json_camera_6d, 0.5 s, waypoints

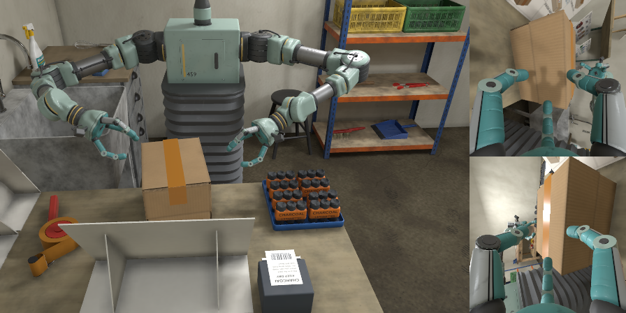R -310 -42 1194, 89 46 6, -33 54 78, 70, tips 0 -43 147, 37 22 147, -37 22 147. L 5 -14 1269, -80 58 -17, -18 -50 -85, 70, tips 0 43 147, 37 -22 146, -37 -22 147. Base. Camera 1695, 0 -85 -53
{"right": {"position": [-0.310, -0.042, 1.194], "rotation": [-0.323, 0.707, -0.629, -0.327, 0.540, 0.775], "gripper": 0.070, "thumb": [0.000, -0.043, 0.147], "index": [0.037, 0.022, 0.147], "middle": [-0.037, 0.022, 0.147]}, "left": {"position": [0.005, -0.014, 1.269], "rotation": [0.574, 0.643, -0.507, -0.184, -0.501, -0.845], "gripper": 0.070, "thumb": [0.000, 0.043, 0.147], "index": [0.037, -0.022, 0.146], "middle": [-0.037, -0.022, 0.147]}, "base": [0.000, 0.000, 0.000]}

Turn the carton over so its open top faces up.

{"right": {"position": [-0.321, -0.033, 1.190], "rotation": [-0.320, 0.714, -0.622, -0.319, 0.537, 0.781], "gripper": 0.070, "thumb": [0.000, -0.044, 0.146], "index": [0.037, 0.021, 0.147], "middle": [-0.037, 0.022, 0.146]}, "left": {"position": [-0.006, -0.009, 1.264], "rotation": [0.577, 0.642, -0.505, -0.193, -0.494, -0.848], "gripper": 0.070, "thumb": [0.000, 0.043, 0.147], "index": [0.038, -0.022, 0.146], "middle": [-0.037, -0.022, 0.147]}, "base": [0.038, -0.050, 0.048]}
